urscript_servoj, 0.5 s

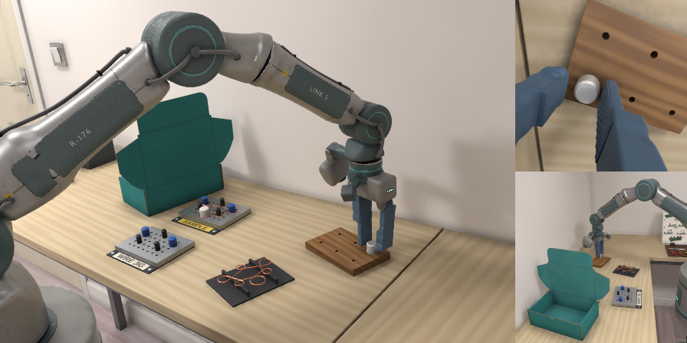R joints 17 54 71 0 55 -10, 684 -202 840, 0 0 -100, 12 99 0, 32. Torso joints 138. Base. Camera -92 -776 1372, 61 70 -36, 73 -68 -9
servoj([0.2987, 0.9367, 1.2411, -0.0019, 0.9602, -0.1753])
rq_move(164)
set_torso([0.138])
set_base([0.000, 0.000, 0.0000])

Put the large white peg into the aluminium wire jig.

servoj([0.3002, 0.9509, 1.2434, -0.0017, 0.9424, -0.1767])
